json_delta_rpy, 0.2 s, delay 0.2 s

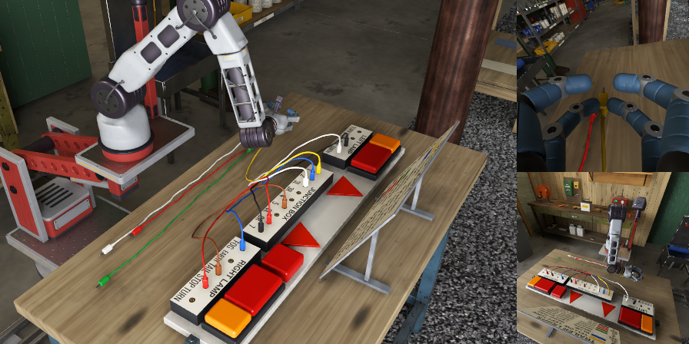R 673 336 924, -23 94 -25, 96 18 -21, 20, tips 18 -18 131, 18 18 131, -18 11 144, -18 -11 144. Base. Camera 1449 -960 1807, -45 67 -60, 83 56 1

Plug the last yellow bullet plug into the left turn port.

{"arm": {"position": {"x": 25.4, "y": 8.4, "z": 23.9}, "rotation": {"roll": -8.1, "pitch": 10.0, "yaw": 1.7}, "grip": 0.15}}
